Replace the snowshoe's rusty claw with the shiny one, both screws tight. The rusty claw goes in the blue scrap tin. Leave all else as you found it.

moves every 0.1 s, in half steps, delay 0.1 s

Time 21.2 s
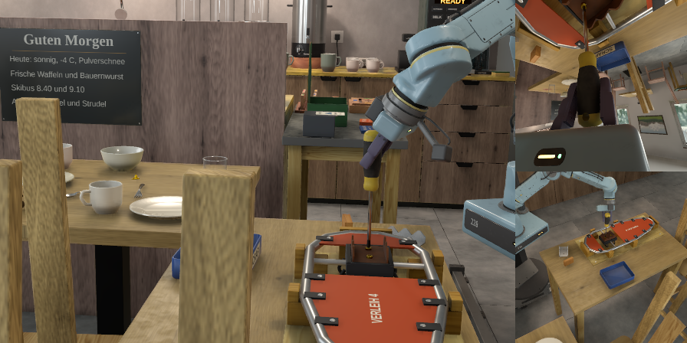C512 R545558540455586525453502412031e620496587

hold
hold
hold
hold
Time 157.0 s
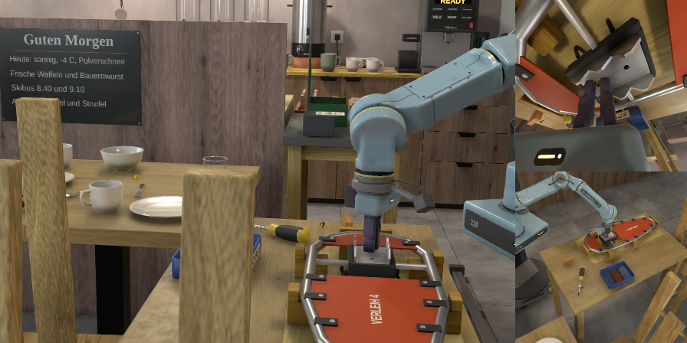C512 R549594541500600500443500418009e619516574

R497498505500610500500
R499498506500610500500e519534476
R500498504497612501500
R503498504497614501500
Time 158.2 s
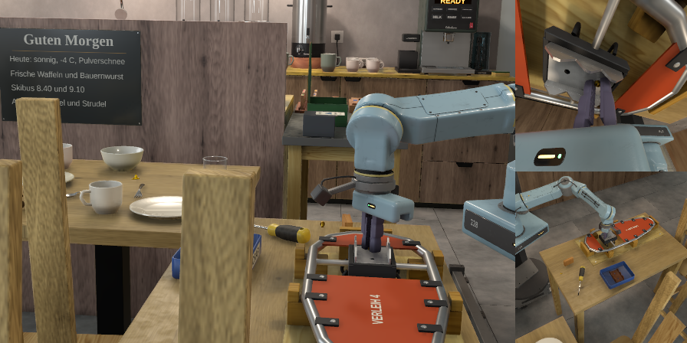C512 R549594543500600500448500585009e627534563

R502498501500498500505
R499498502500492500500
R497500501501452498500
R496500500503410499500
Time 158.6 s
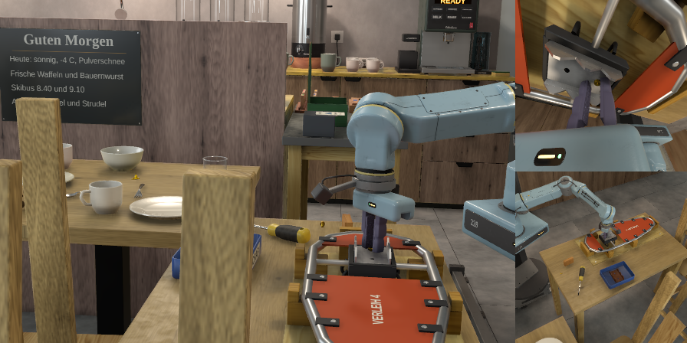C512 R549594543500600500446500584014e627534563

R495500497502394501500
R496500494500388500500
R496500494500388500500e484468519
R498500495502388501500
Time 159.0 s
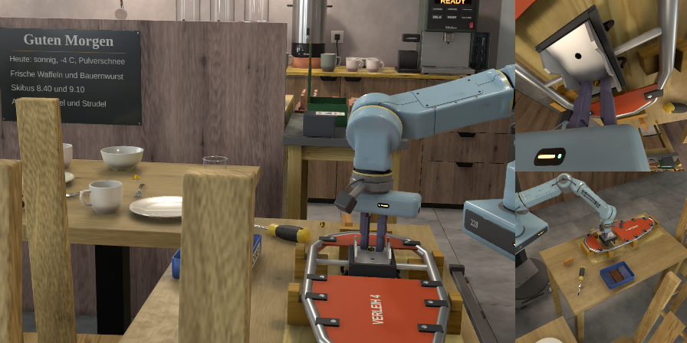C512 R548594542500600500403500525014e624526567

R502500492502388501500
R501500494500386500500
R503500495500390500500
R505500496502388501500
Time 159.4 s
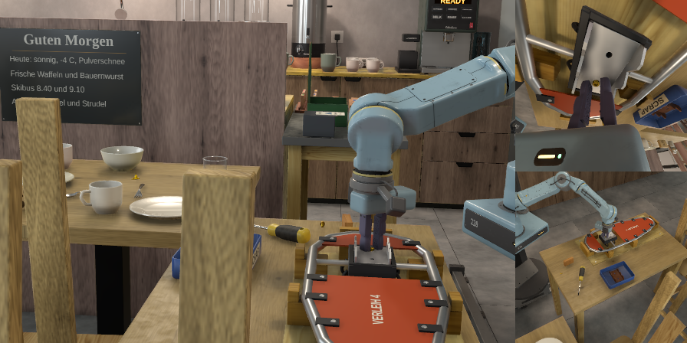C512 R548594541500600500417500444014e620519572

R506500496502390501500e486478520
R505500498502390501500
R507500499502390501500
R508498502502388501500
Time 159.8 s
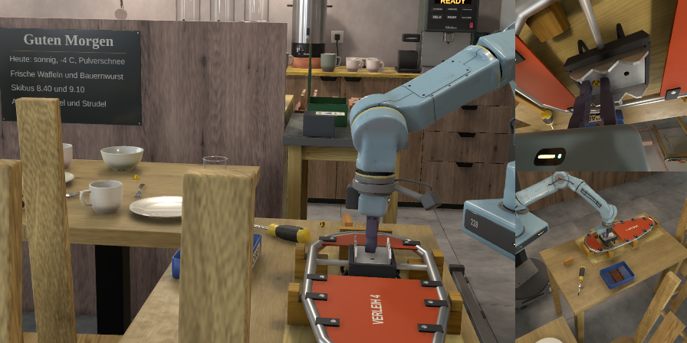C512 R550594540500600500498500400014e615512578

R505498503502390501500
R505500503502388501500e481482524
R504502505503388499500
R504500505500390500500
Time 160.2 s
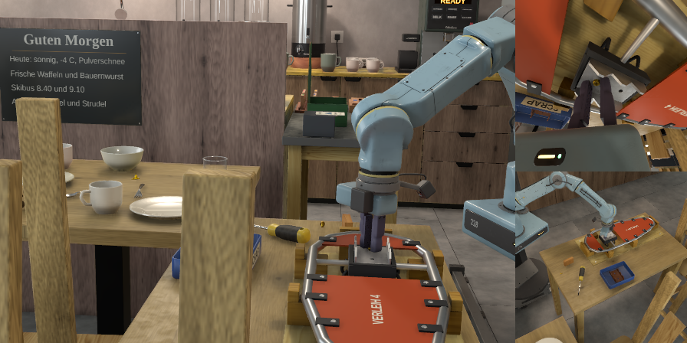C512 R551594540500600500573500432014e611507584

R502500505500390500500
R503500508502390501500
R501500507502390501500e478488525
R498500508500388500500
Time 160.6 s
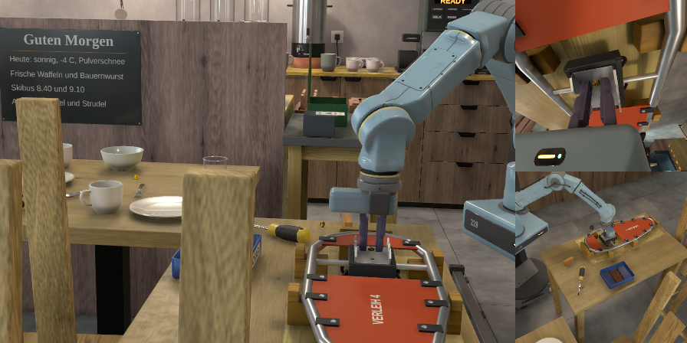C512 R552594542500600500600500510014e605504590

R497500505500390500500
R495500504500388500500
R495500504500390500500e475500523
R494500504502390501500
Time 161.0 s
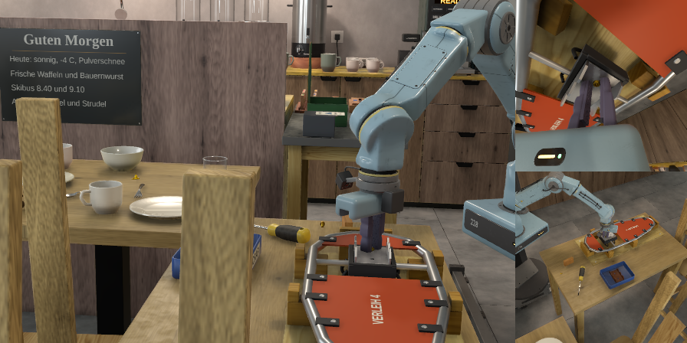C512 R551594543500600500559500581014e599503596

R495500502502388501500
R493500501500394500500
R494500499501420498500
R497500496500454500500
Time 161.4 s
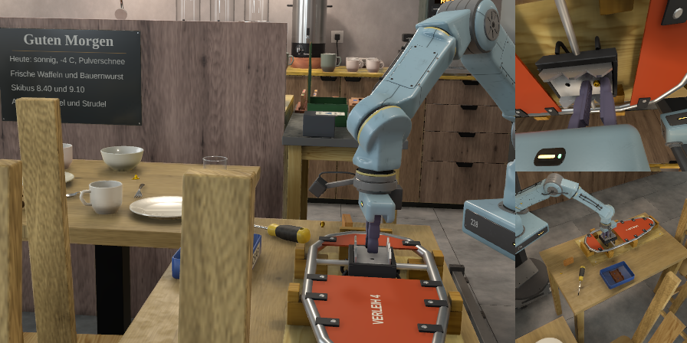C512 R550594543500600500491500600014e595504600

R502502496500480500500
hold
hold
R499500497500500500486
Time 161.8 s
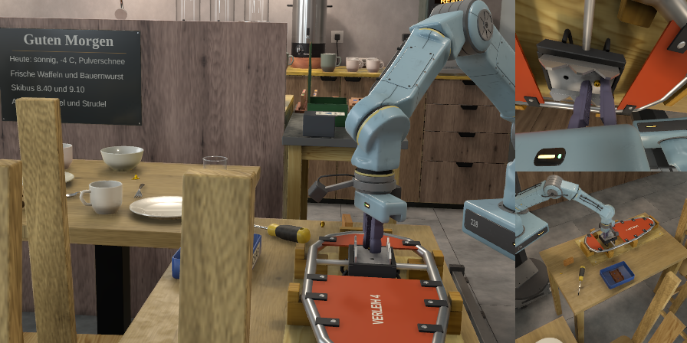C512 R550594543500600500469500595014e593505601

R500500496500502500500
R502500496500514500500
R504502497500534500500
R504500497498566499500
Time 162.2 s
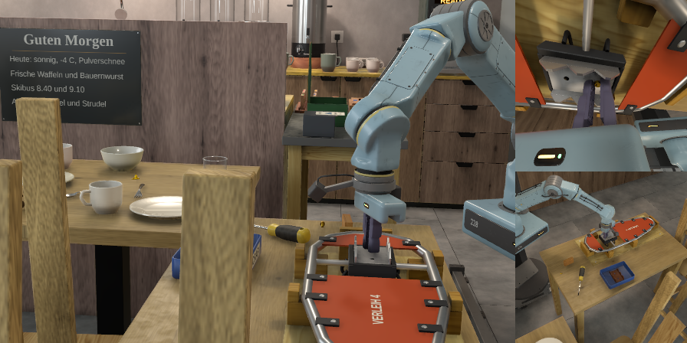C512 R549594543500600500473500596010e594505601

R505500498498596499500e524494479
R504500497497612501500
R505500496499614502500
R505500496500612500500
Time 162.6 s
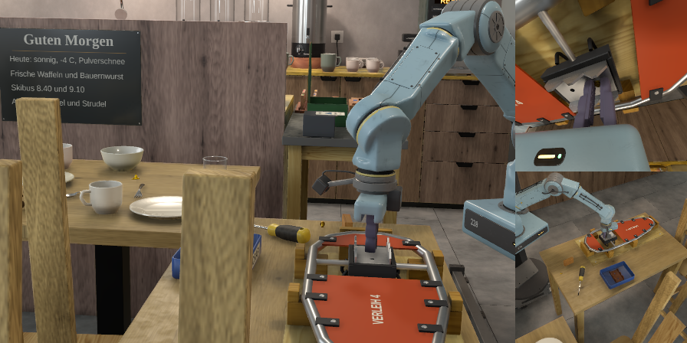C512 R550594543500600500546500589009e599504596

R503500495498612499500
R503500495498614499500e532504469
R501500494500614500500
R501500494500614500500
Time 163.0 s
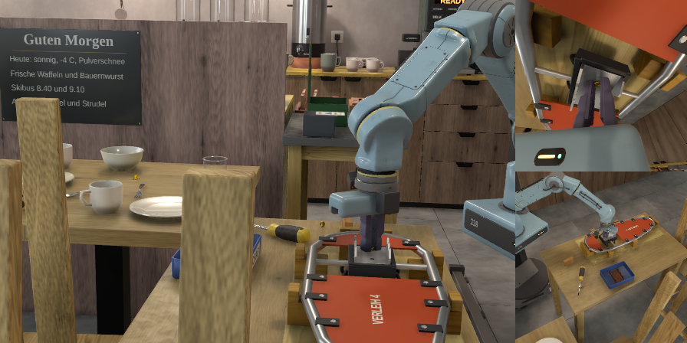C512 R551594542501600500593499536009e604504592

R499500493499612502500
R499500493499612502500
R498500495500612500500
R498500495498614499500
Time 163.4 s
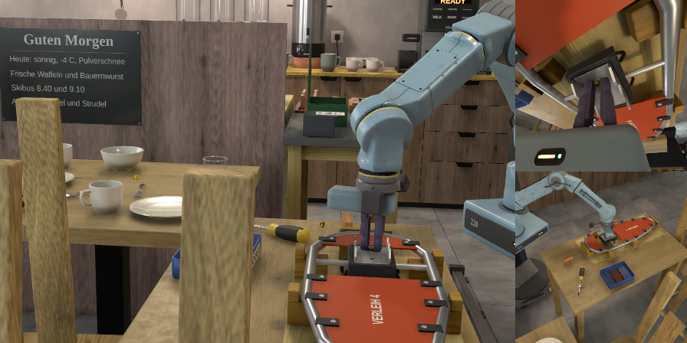C512 R551594541500600500589500454009e609506586

R496500495498612499500e526522471
R495500497500610500500
R496500498500612500500
R496500498497610501500
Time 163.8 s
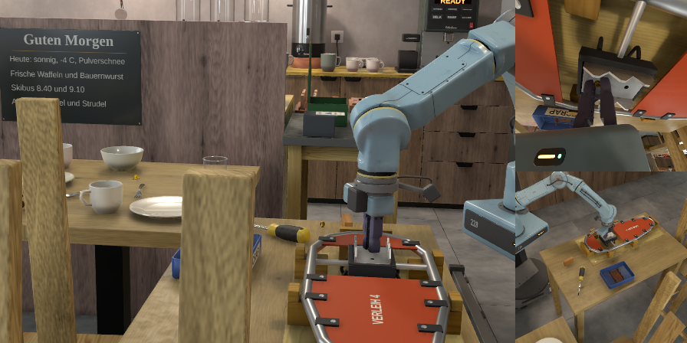C512 R550594541500600500513500401009e615512578

R496500500497610501500
R495500502498612499500e521530472
R496500503500612500500
R496500503500610500500
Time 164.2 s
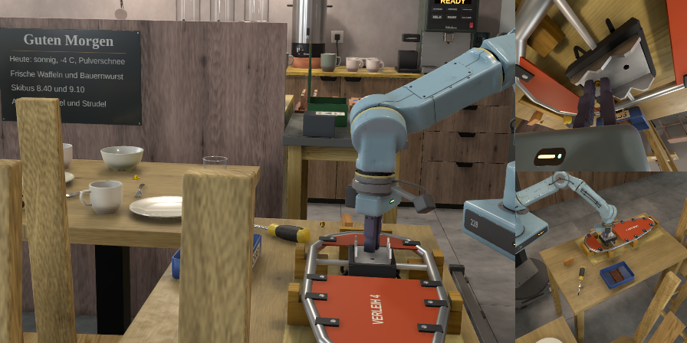C512 R549594541500600500435500424009e620518572

R498500504498612499500
R498500504497610501500
R500500504499612502500
R500500504500610500500e518538478
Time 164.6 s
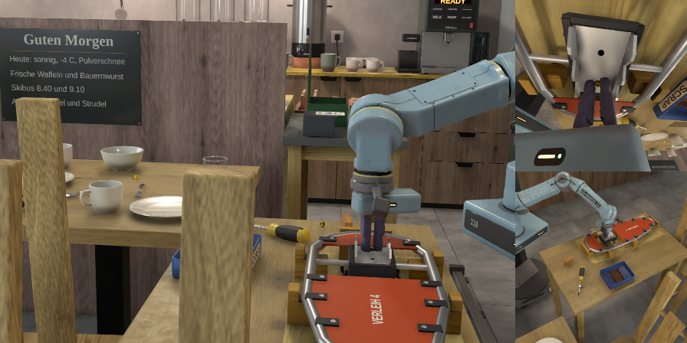C512 R549594542500600500401500489009e622523569

R503500504500612500500
R503500504499612502500
R504500502497604501500
R504500502499564502500
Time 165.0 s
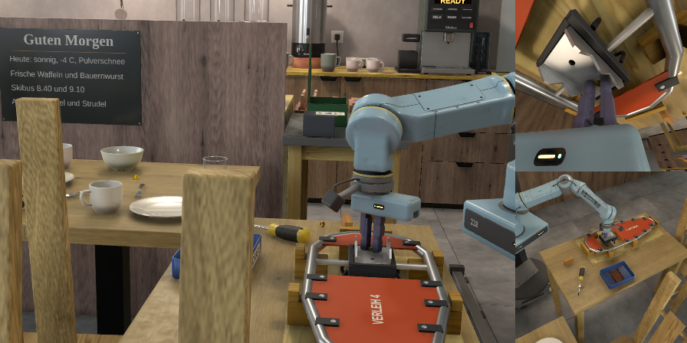C512 R549594542500600500426500567009e626531565

hold
hold
hold
R500500500500498500510
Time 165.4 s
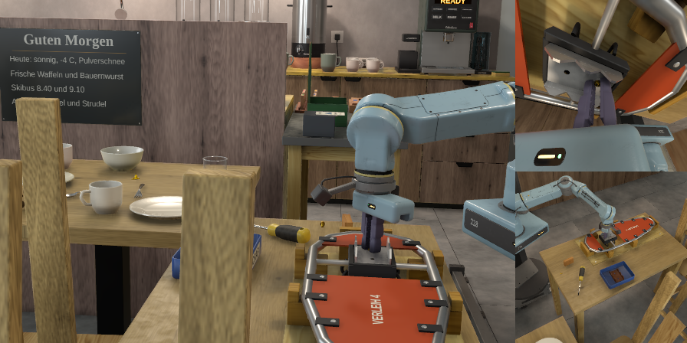C512 R549594543499600500448500585009e627533563

R499500502501492498505
R497500501501452498500e492488507
R496500500500410500500
R495500497500392500500
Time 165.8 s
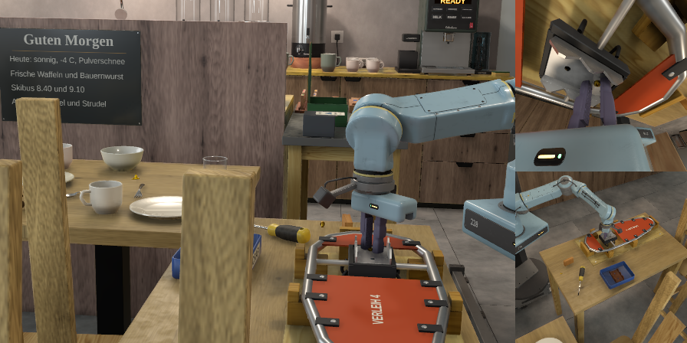C512 R549594543500600500428500570014e626532564

R496500494500390500500
R497500492502386501500
R499500493502388501500e486472520
R501500494502388501500
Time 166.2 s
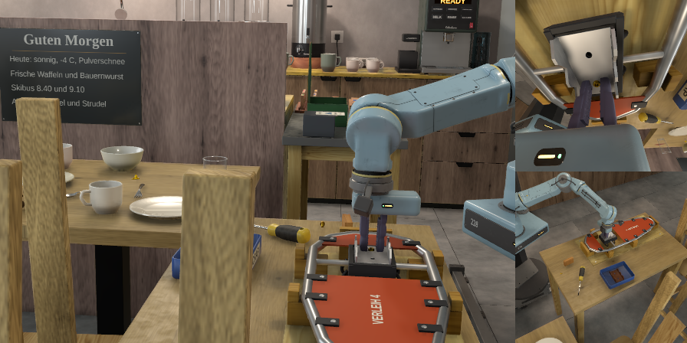C512 R548594541500600500400500494014e622524568

R503500495502388501500
R505500496500388500500
R504500497500388500500e483474520
R505500498502388501500
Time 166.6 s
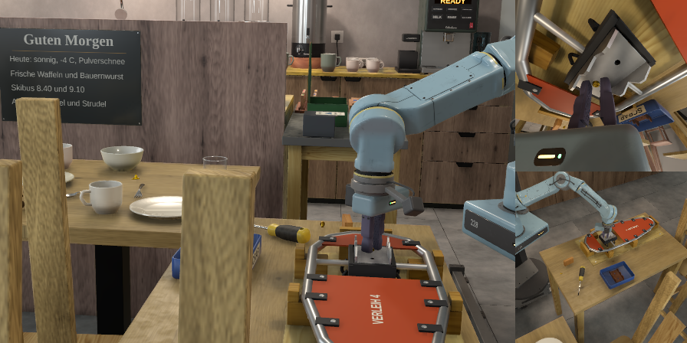C512 R549594540500600499439500421014e619517573

R506502496502390501500
R507500499502390501500
R506500501502388501500
R505500503502390501500
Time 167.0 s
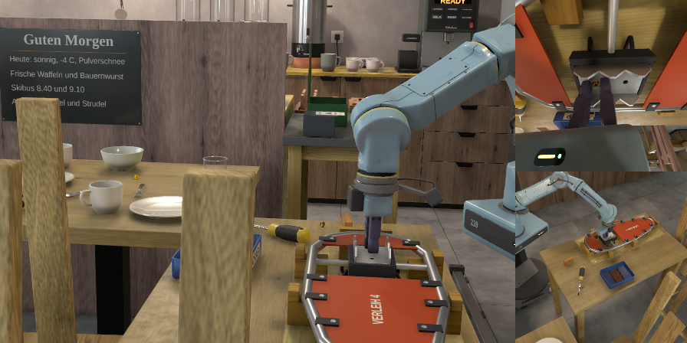C512 R550594540500600500519500402014e615512578

R505500503500390500500e481482524
R504500505500390500500
R504500505502388501500
R503502508502390501500
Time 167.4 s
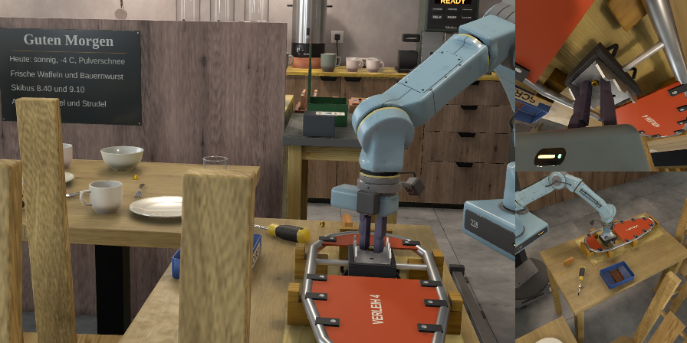C512 R551594541500600500591500458014e609506586

R501502507500390500500
R498502508500388500500
R499502506502390501500e477492522
R499502506502388501500
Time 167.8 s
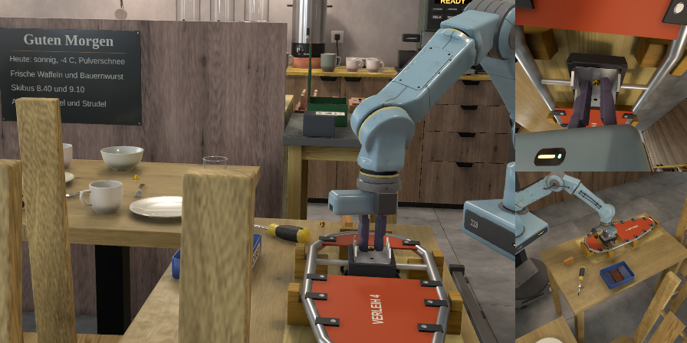C512 R551594542500600500596500530014e605504591

R495502504500388500500
R493502505500388500500
R493502505502388501500
R494502504502388501500
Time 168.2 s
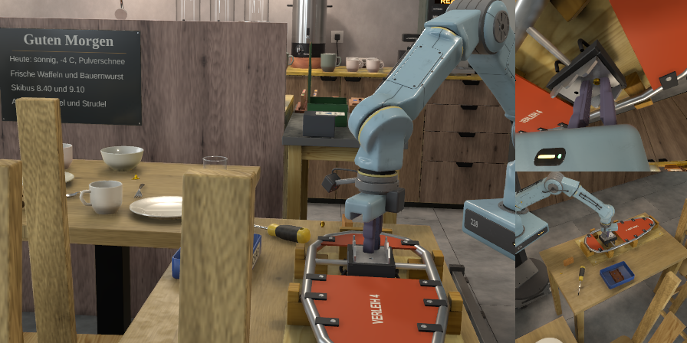C512 R551594543500600500541500591014e599504596

R493502501500394500500e478508518
R495502497500420500500
R497502496500452500500
R499502497500480500500
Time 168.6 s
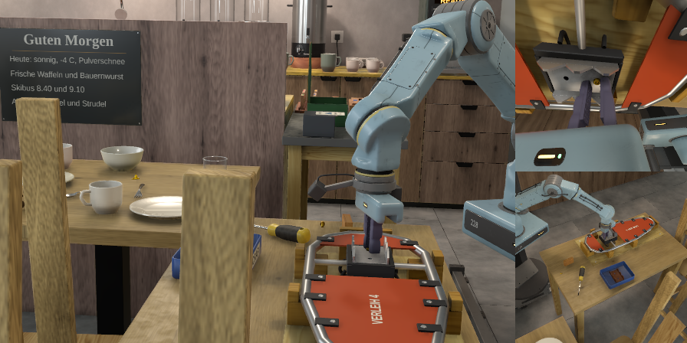C512 R549594543500600500472500596014e594505601

R499502497500494500500
hold
R502502496
R502502496500502500486
R503502495
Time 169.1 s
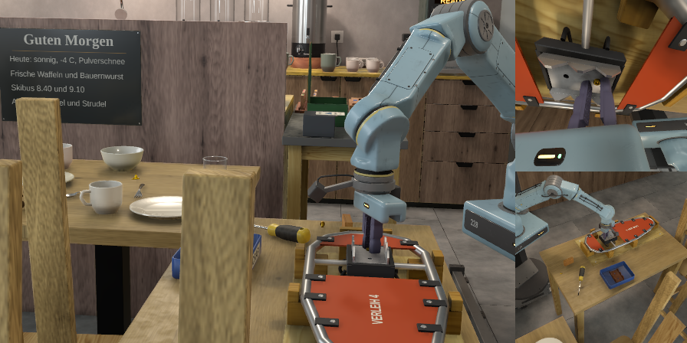C512 R549594543500600500469500595014e594505601

R503504495500504500500
R504504493500514500500
R504504493498532499500
R505504494498568499500
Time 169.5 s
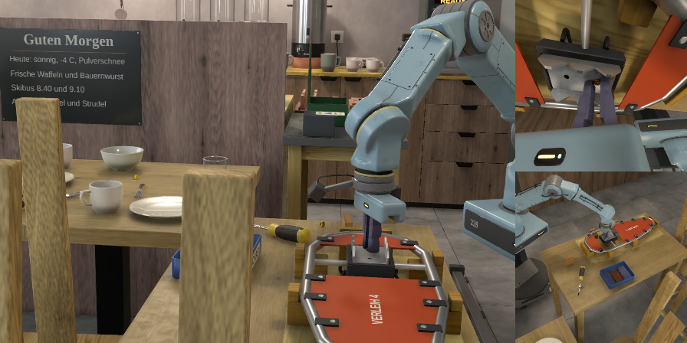C512 R549594543500600501473499596009e594505601

R505504494498598499500
R505504494498610499500
R505504494499614502500
R505502494499614502500e532500467
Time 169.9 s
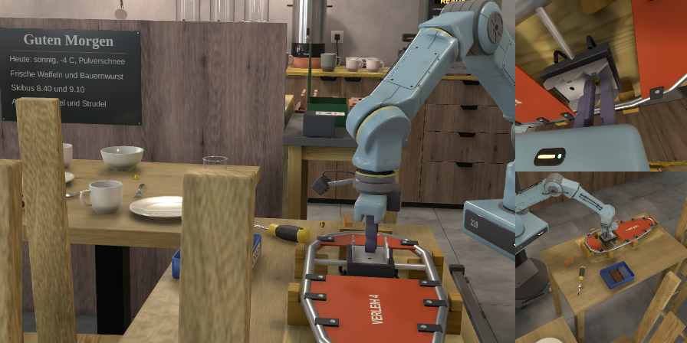C512 R550594543501600500535500594009e597505597

R504502493498616499500e532504467
R501502494498618499500
R500502496500616500500
R502502496500614500500
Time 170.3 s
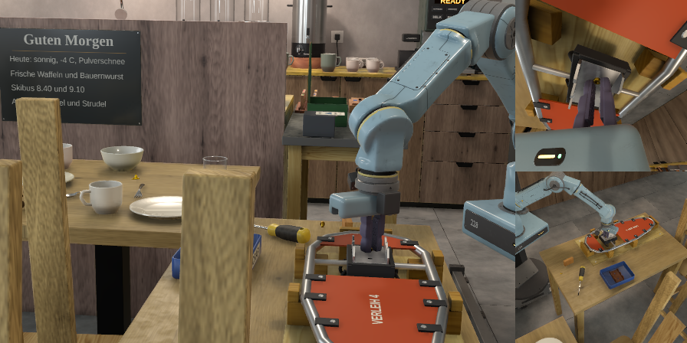C512 R551594541500600500593500535009e604505591

R500502496498614499500
R500502496498612499500
R497502496500614500500
R497502496501614498500e526522466
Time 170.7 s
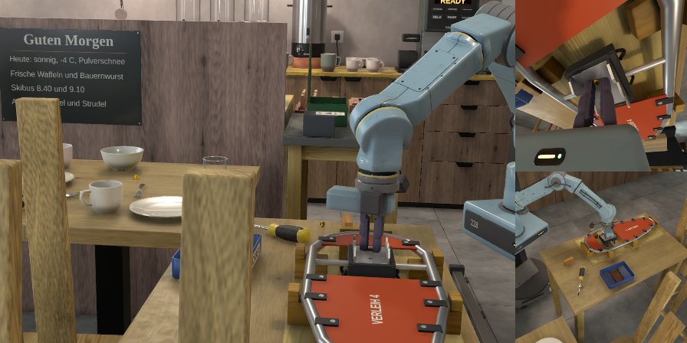C512 R551594541500600500589500454009e609507586

R497502496498612499500
R496502498498614499500
R496502498498612499500
R496502498498614499500
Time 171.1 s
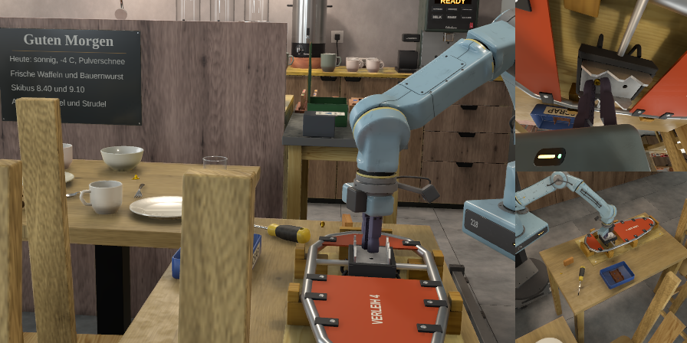C512 R550594540500600500524500403009e614511580

R497502501498614499500e524530470
R498502499498612499500
R497502501500614500500
R497502501498614499500
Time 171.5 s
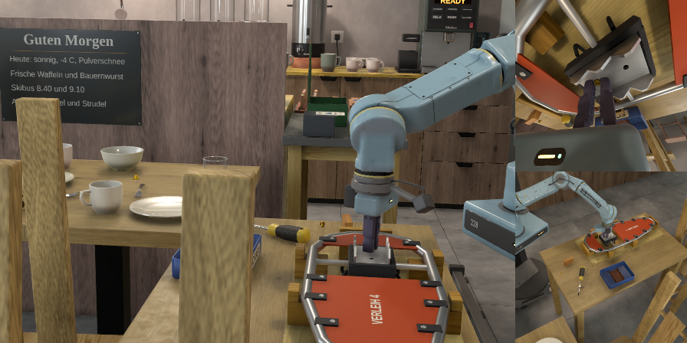C512 R549594541500600500444500417009e618516574

R497502501498610499500
R499502502497614501500
R498502504497612501500e522536475
R501502503498612499500
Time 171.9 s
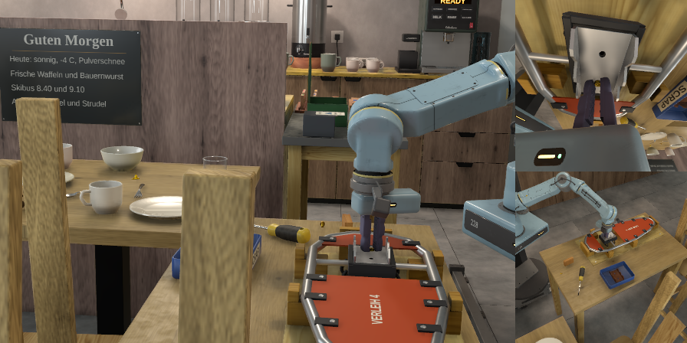C512 R549594542500600500401500488009e622522569

R501502503500612500500
R503502504500612500500
R505502503499606502500
R504502500499568502500
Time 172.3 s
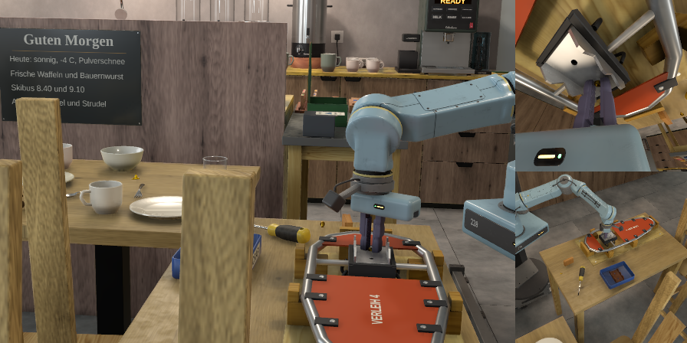C512 R549594542500600500424500565009e625530565

R503502499498524499500
R501502498
hold
R501502498500500500510
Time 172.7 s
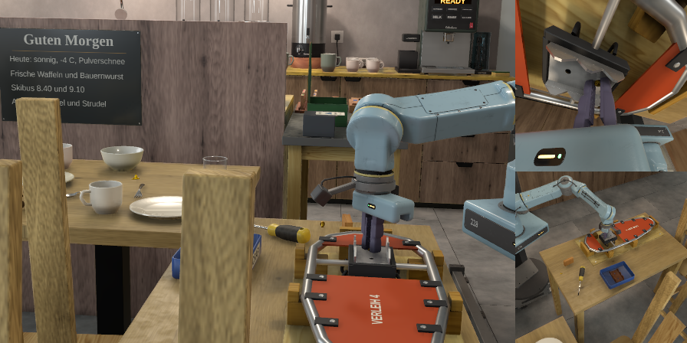C512 R549594543500600500448500585009e627533564

R501502498500500500509
R501502498
hold
hold
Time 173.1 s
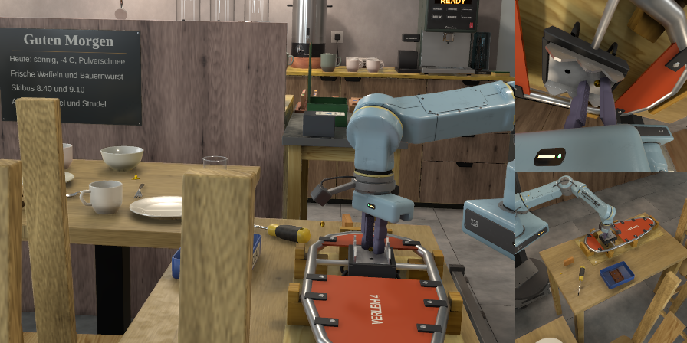C512 R549594543500600500448500585018e627533564

R501502498
R500498500
R500488500
R500470500e498488504
R500442504497496501500e502468510
R496422516493492501500e504448518
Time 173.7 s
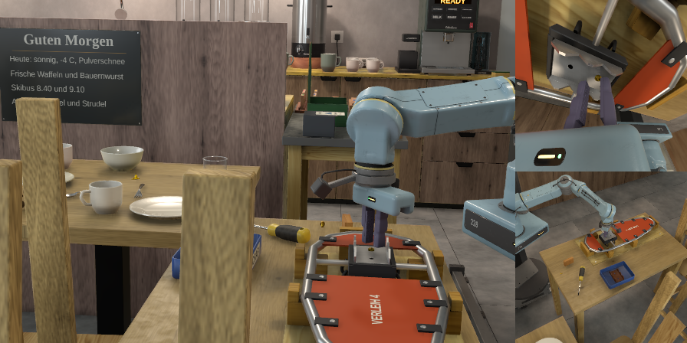C512 R549590543500600500447500585018e627532564

R491438554483486503500e505432525
R485466591473478504500
R484490611465472507500
R482504610461470511500
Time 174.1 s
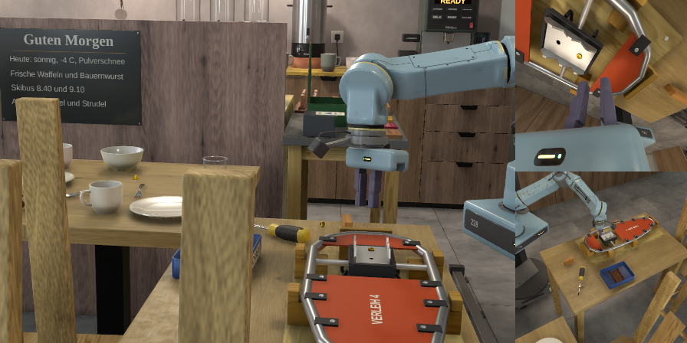C512 R546579560498598480434514574018e626513572

R482510605459470515500e457430566
R483510604457470518500e439428585
R486508594456472520500e427428604
R488504590458472521500
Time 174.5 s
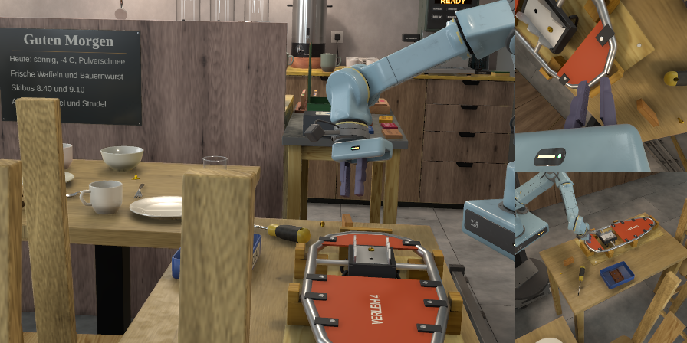C512 R543580579495588452420525554018e618501585

R487504588460474522500
R488504581461478523500
R488504581463480524500
R487506583462482526500
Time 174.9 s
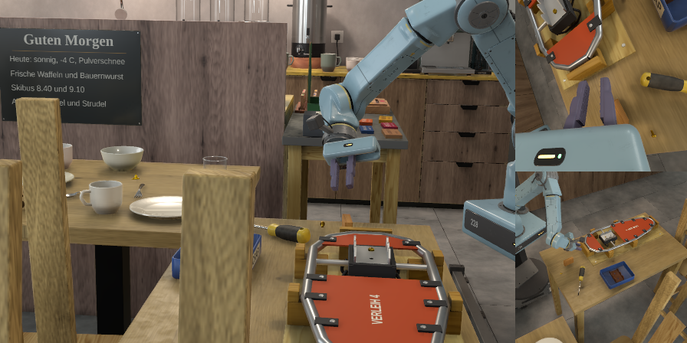C512 R540581598492567426408523531018e601492607

R487510583462484526500e422528591
R488518586464486527500e420546583
R489532584467488526500e420554592
R489546580470490523500
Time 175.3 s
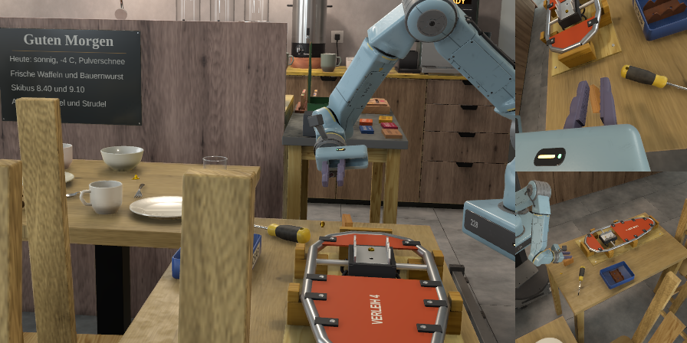C512 R537584616490542410402511516018e584497628

R490558564475492519500
R493564548481494515500
R497566537488498510500
R495560531
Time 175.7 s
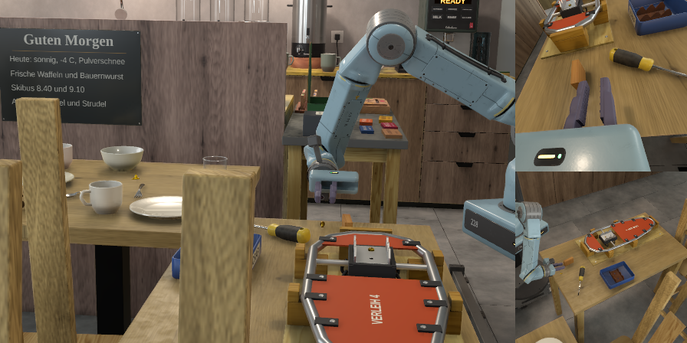C512 R535598630490523403401500510018e568514652

R496544521
R499526511
R500512504
hold
